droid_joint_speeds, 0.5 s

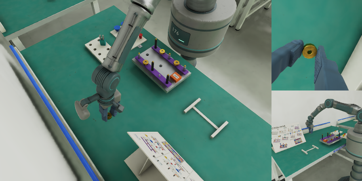R joints -13 67 60 -4 41 105, 778 166 885, 21 1 -98, 98 1 21, 29. Torso joints 281. Base. Camera 872 547 1652, -31 -45 -84, -79 61 -3

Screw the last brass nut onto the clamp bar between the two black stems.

[0.04, -0.18, 0.30, 0.24, -0.12, -0.93, 1.00, 0.000, 0.000, 0.000, 0.000]
